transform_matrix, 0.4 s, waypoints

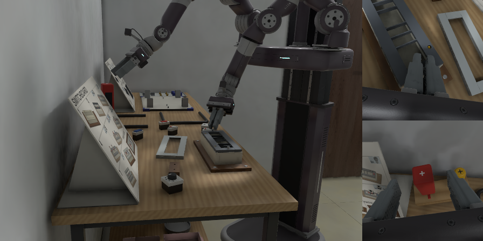R 676 -297 266, 75 -21 -63, -28 -96 -1, 75. L 427 -27 84, 70 31 -65, 40 -92 -2, 8. Base. Camera 1261 798 398, -61 -75 -25, -78 63 2
right matrix: 0.607 -0.276 0.746 0.676 -0.185 -0.961 -0.205 -0.297 0.773 -0.013 -0.634 0.266; gripper: 0.075
left matrix: 0.598 0.397 0.697 0.427 0.246 -0.918 0.312 -0.027 0.763 -0.016 -0.646 0.084; gripper: 0.008
base: 0.000 0.000 0.000

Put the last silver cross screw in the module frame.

right matrix: 0.606 -0.276 0.746 0.676 -0.185 -0.961 -0.206 -0.297 0.773 -0.013 -0.634 0.266
left matrix: 0.597 0.396 0.698 0.429 0.245 -0.918 0.312 -0.028 0.764 -0.015 -0.645 0.084
